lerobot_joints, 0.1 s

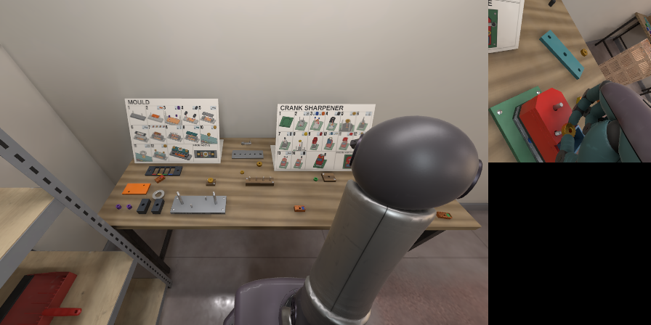R joints 12 17 -27 106 -30 32 48, 422 -331 891, -13 -6 -99, 44 -90 0, 6, tips 18 32 106, 18 61 108, 6 45 64, -10 43 57, -21 41 52. Torso joints 528. Base. Head 0 45. Camera 23 153 1417, 71 0 -71, 0 -100 0
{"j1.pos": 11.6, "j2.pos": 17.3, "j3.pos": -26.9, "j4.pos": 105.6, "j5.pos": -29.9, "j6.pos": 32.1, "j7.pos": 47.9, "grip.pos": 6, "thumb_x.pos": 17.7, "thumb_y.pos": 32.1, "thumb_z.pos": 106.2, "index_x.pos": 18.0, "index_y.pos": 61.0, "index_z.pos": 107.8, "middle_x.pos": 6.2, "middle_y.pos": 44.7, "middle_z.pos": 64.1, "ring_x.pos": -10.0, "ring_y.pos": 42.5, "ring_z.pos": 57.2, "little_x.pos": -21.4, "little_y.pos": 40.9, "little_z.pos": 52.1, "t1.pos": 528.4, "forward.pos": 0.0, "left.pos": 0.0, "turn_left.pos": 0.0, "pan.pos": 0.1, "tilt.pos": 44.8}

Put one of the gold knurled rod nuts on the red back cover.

{"j1.pos": 12.0, "j2.pos": 17.9, "j3.pos": -26.8, "j4.pos": 106.2, "j5.pos": -29.4, "j6.pos": 30.6, "j7.pos": 47.9, "grip.pos": 0, "thumb_x.pos": 18.4, "thumb_y.pos": 33.7, "thumb_z.pos": 104.8, "index_x.pos": 19.0, "index_y.pos": 57.4, "index_z.pos": 106.1, "middle_x.pos": 6.2, "middle_y.pos": 44.8, "middle_z.pos": 64.9, "ring_x.pos": -10.1, "ring_y.pos": 42.8, "ring_z.pos": 57.1, "little_x.pos": -21.0, "little_y.pos": 40.9, "little_z.pos": 52.0, "t1.pos": 528.4, "forward.pos": 0.0, "left.pos": -0.2, "turn_left.pos": 0.0, "pan.pos": 0.1, "tilt.pos": 44.8}
